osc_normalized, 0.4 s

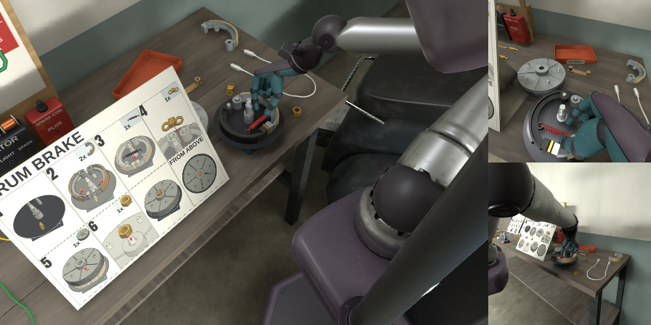R 460 53 93, -30 39 -87, 93 32 -18, 9, tips 15 30 124, 15 64 126, 6 43 74, -10 40 66, -21 39 60. Base. Camera -120 406 843, 50 -26 -82, -47 -89 0

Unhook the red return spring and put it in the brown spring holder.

[0.000, 0.000, 0.000, 0.000, 0.000, 0.000, 1.00, -0.004, 0.030, -0.009, 0.002, -0.039, -0.009, 0.000, 0.000, 0.000, 0.000, 0.000, 0.000, -0.004, -0.001, -0.006, 0.000, 0.000, 0.000]
